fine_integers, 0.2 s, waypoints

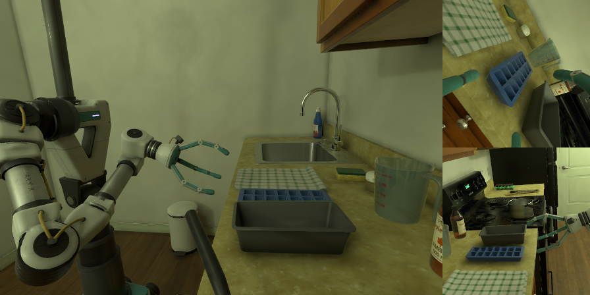R 545 26 102, 92 16 -36, 33 -82 46, 129, tips 0 -71 200, 61 36 200, -61 35 199. Base. Camera 781 -602 337, -32 92 -22, 95 32 -5
54536,2606,10220,23004,8269,16423,12912,0,-7114,19969,6146,3559,19956,-6132,3522,19919,0,0,0

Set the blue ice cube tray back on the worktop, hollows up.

54158,2556,10871,23007,8237,16392,12905,0,-7042,19947,6110,3528,19946,-6088,3496,19939,-7,-2,-1
